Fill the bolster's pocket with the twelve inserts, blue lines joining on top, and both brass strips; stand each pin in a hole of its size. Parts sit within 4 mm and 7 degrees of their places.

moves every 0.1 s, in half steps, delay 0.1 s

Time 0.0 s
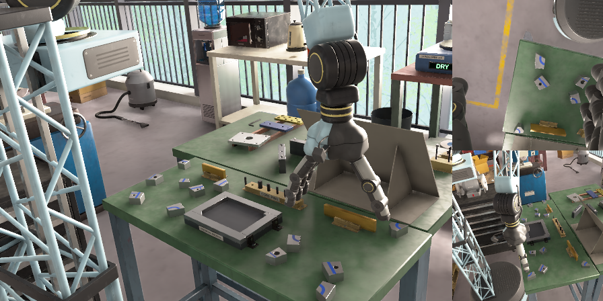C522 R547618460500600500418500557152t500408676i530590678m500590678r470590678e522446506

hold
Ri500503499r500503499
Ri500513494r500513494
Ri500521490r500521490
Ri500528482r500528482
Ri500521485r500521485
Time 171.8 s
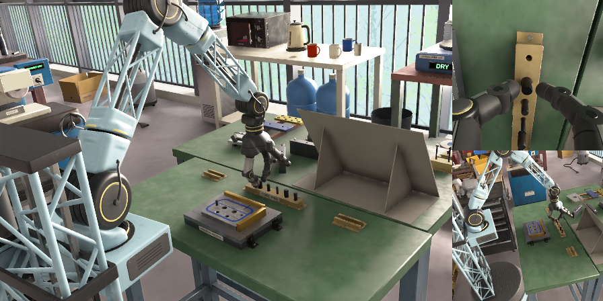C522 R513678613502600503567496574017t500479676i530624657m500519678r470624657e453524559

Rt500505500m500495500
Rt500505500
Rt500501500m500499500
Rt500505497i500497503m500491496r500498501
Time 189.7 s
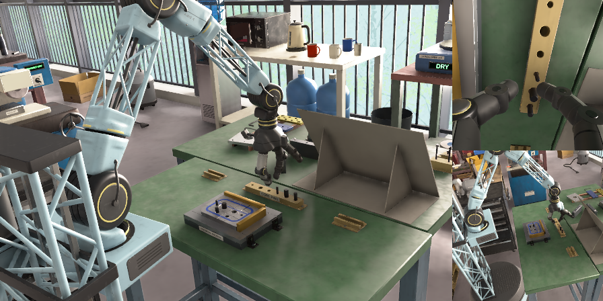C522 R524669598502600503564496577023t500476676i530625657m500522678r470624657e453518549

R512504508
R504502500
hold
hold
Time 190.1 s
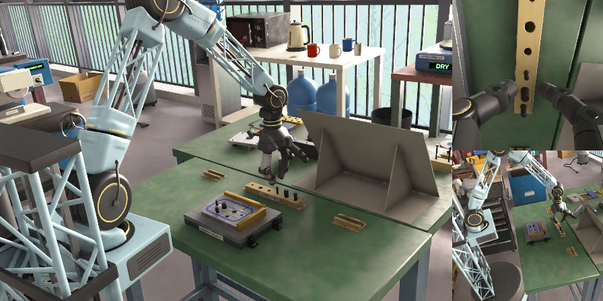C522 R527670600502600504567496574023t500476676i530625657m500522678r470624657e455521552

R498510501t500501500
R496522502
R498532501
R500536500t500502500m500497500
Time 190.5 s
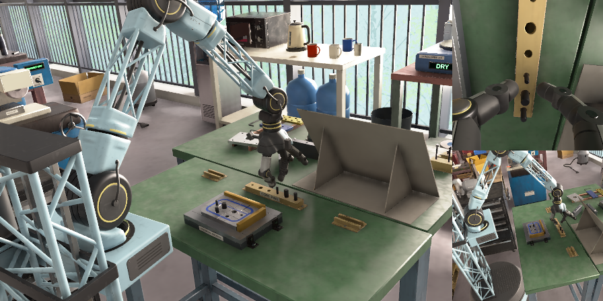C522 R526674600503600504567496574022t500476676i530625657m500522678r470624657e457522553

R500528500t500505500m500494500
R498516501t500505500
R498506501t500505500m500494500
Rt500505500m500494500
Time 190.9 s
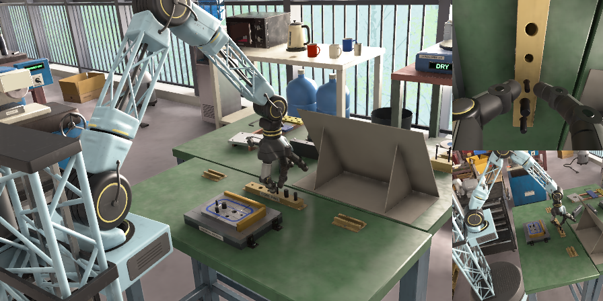C522 R526678600503600504567496574012t500481676i530625657m500516678r470624657e459524555

Rt500505500m500494500
Rt500505500m500494500
Rt500505500m500494500
Rt500503498m500494497
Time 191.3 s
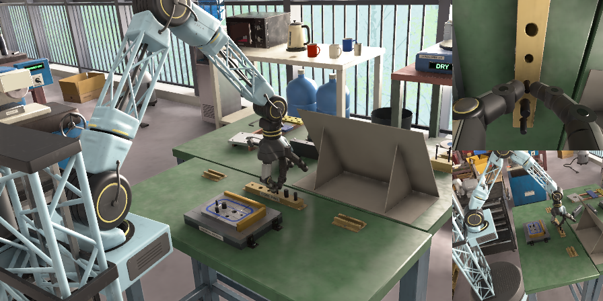C522 R526678600503600504567495574004t500484676i530625657m500512679r470624657e459524555

Rt500508496i500497503m500486493r500495505
Rt500513494i500493506m500479489r500493506
R499498498t500514494i500491508m500478489r500493506
R499488498t500514494i500492507r500492506
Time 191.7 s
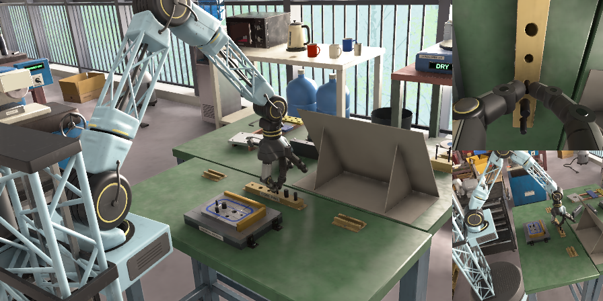C522 R526678600503600504567495574001t500485676i530621661m500510678r470620661e459524555

R500476500i500492506r500492506
R500454500i500492506r500492506
R500438500r500492505
R499432498i500495503r500492505
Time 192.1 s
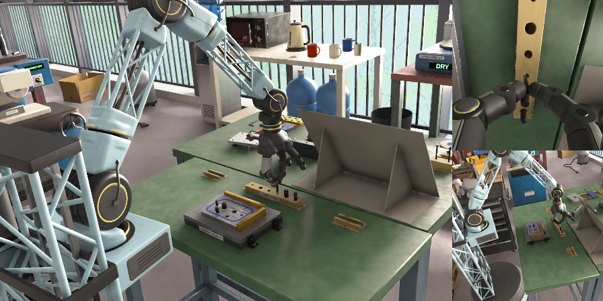C522 R526669600503600504567495574001t500486675i530611669m500510678r470610669e455520551

R498440496
R492460486i500499501r500493504
R481478471i500496502r500494503
R467492451
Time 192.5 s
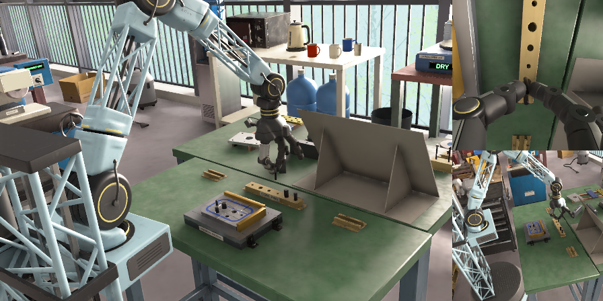C522 R524660596503600504567495574001t500486675i530607671m500510678r470602673e450515545

R455498432i500497502r500496502
R442500413i500496502r500496502
R433500402
R432502398i500499501r500497501
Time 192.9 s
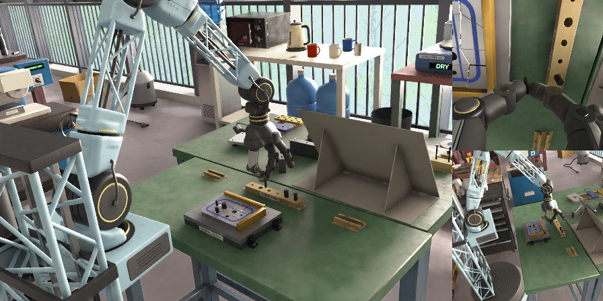C522 R512659578503600504567495574001t500486675i530601674m500510678r470597676e443507532

R435506401i500498501
R443510415
R455512432i500502498r500499500
R468512455498500501500i500501499
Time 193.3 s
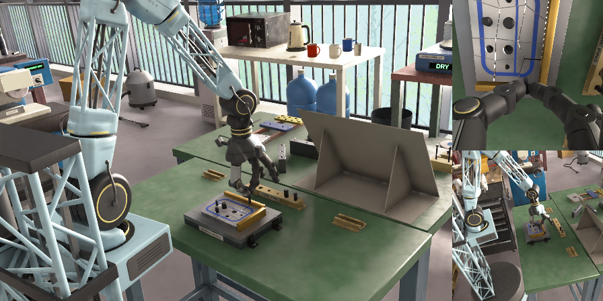C522 R501661561503600505567494574001t500486675i530599675m500510678r470595676e437503522

R482508473i500499500
R493502488
Ri500496502
R500500500i500496502
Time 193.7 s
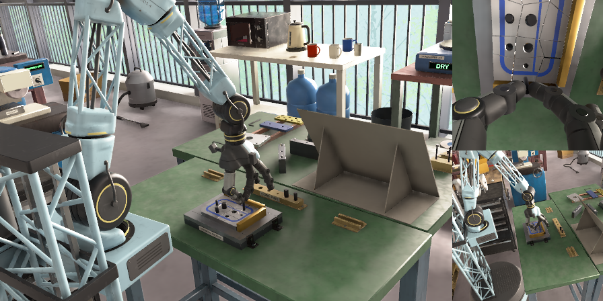C522 R498662556503600504567495574001t500486675i530599675m500510678r470594676e435501518

hold
R498500501
R494502507
R488508514502500499500
R488520512
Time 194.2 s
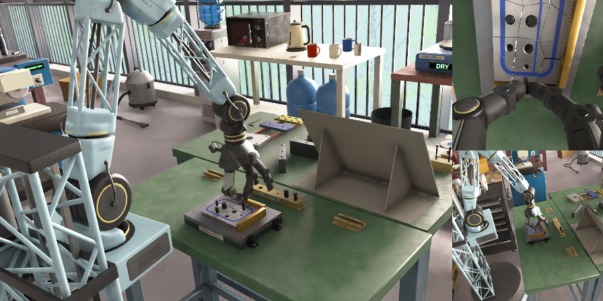C522 R497663557503600504567495574001t500486675i530596676m500510678r470594676e435502519

R492530508e510510528
R498526505e511510526
R499518503
hold
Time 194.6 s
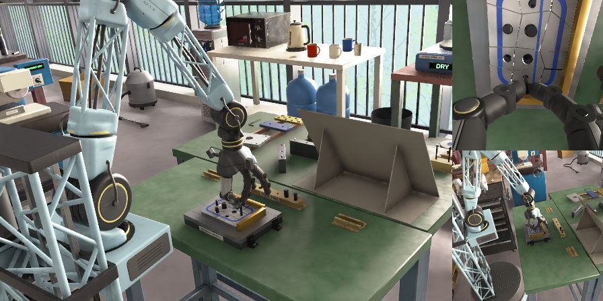C522 R495668558503600504567495574001t500486675i530596676m500510678r470594676e438503524

hold
hold
R499504498
R500510500
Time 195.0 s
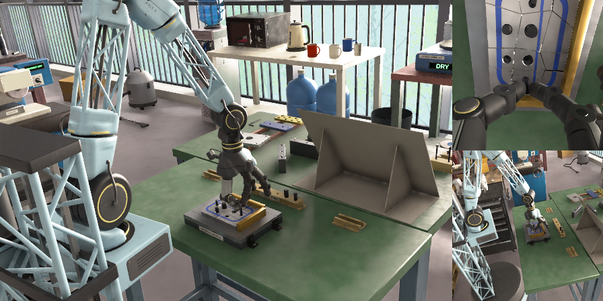C522 R495669558503600505567494574001t500486675i530596676m500510678r470594676e438504524

R500516500
R500520500
R500516500
R500510500
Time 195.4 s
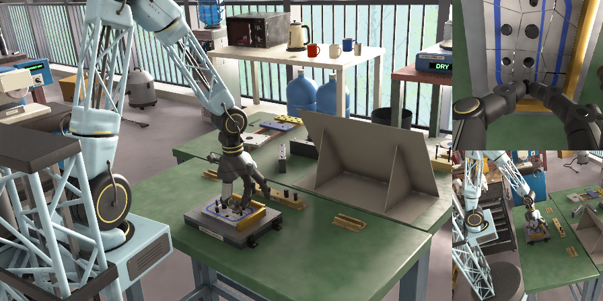C522 R496673558503600504567495574001t500486675i530596676m500510678r470594676e441505527

hold
R500502500
hold
hold
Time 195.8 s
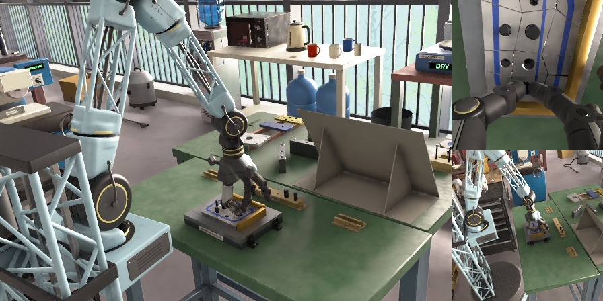C522 R496674558503600505567494574001t500486675i530596676m500510678r470594676e441505527

Rt500510496i500499500m500483493
Rt500503499m500494498
Rt500499500i500501500m500501500
Ri500501500
Rt500499500
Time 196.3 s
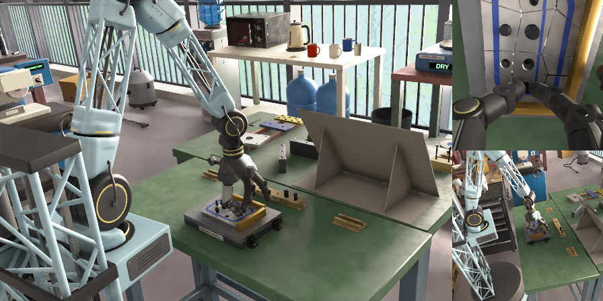C522 R496674558503600505567494574004t500485676i530596676m500512679r470594676e441505527

Rm500500499
Rt500497499m500502499
Rt500495499m500504499
Rm500504500
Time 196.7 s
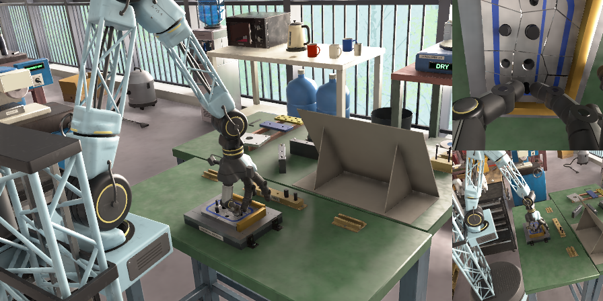C522 R496674558503600505567494574007t500483676i530596676m500513678r470594676e441505527

Rt500498500i500510494m500504500r500511494
Rt500500501i500516491r500520489
R499498498i500517490m500501500r500520489
R500492500i500516489r500515490
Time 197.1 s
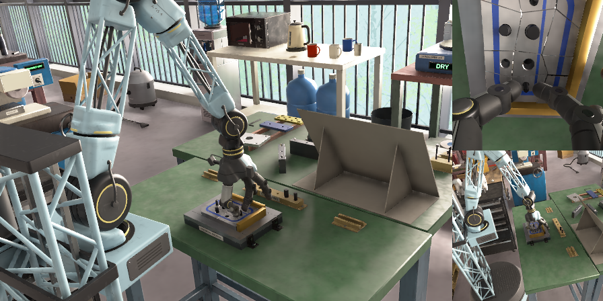C522 R496673558503600505567494574014t500480675i530607670m500517678r470607670e441505527

R506476504i500512491r500513491
R514462514500498500500t500498500i500510491m500502500r500510492
R533462527500494500500t500494500i500507494m500506500
R551474546500490500500t500491500m500509500
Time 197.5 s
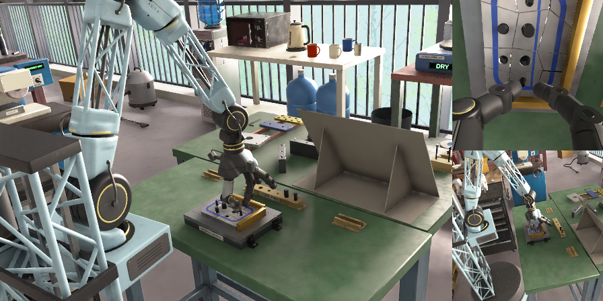C522 R498668560503600505566494575015t500480676i530622660m500518678r470622659e439504525

R573488565498486501500t500493500
R589498578498482501500i500504496
R596506586498480501500
R595510584500482500500
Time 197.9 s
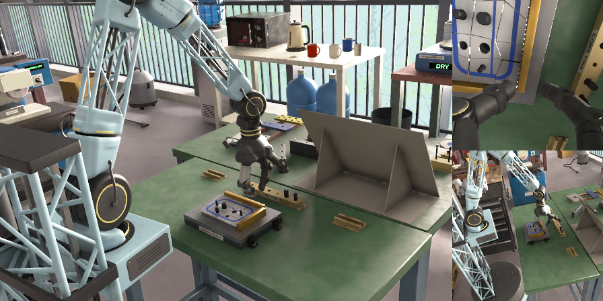C522 R514665575502600504557496582030t500472676i530622659m500526678r470624658e449511536

R583516574502484499500i500504496
R569520562502486499500
R548518543501490497500
R528512525e516520524
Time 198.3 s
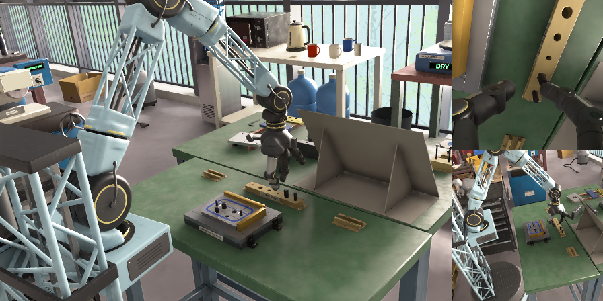C522 R531669591501600503547497588031t500472676i530621660m500527678r470624657e460520546

R511504511502498499500
hold
hold
hold
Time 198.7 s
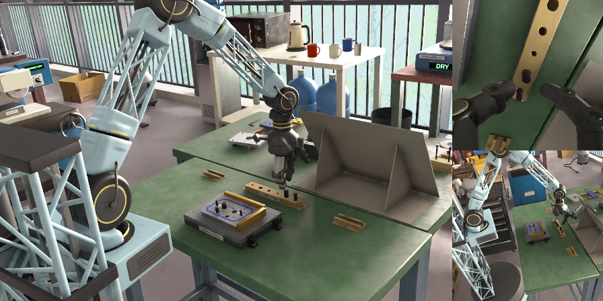C522 R533670593501600504546496589031t500472676i530621660m500526678r470624658e461521548

hold
hold
R500510500i500503497m500499500
R500520500499500498500
